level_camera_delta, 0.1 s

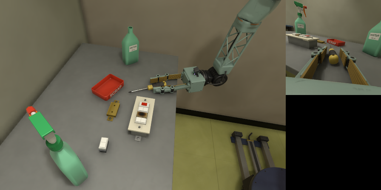R 100 608 633, -98 7 -18, -18 0 98, 60. Base. Camera 631, 4 74 67, 100 -5 0

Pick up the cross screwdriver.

R499502499
